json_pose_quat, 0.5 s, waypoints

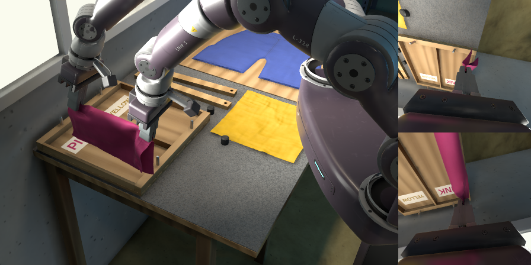R 634 -275 185, 28 -7 -96, 55 83 10, 3. L 462 -154 183, 12 -21 -97, 59 80 -10, 3. Base. Camera 431 661 849, -8 -77 -63, -100 8 2
{"right": {"position": [0.634, -0.275, 0.185], "rotation": [0.148, 0.290, 0.945, 0.009], "gripper": 0.003}, "left": {"position": [0.462, -0.154, 0.183], "rotation": [0.087, 0.303, 0.945, -0.082], "gripper": 0.003}, "base": [0.000, 0.000, 0.000]}

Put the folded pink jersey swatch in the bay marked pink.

{"right": {"position": [0.691, -0.303, 0.172], "rotation": [0.199, 0.273, 0.941, 0.014], "gripper": 0.002}, "left": {"position": [0.519, -0.180, 0.171], "rotation": [0.124, 0.297, 0.940, -0.113], "gripper": 0.002}}
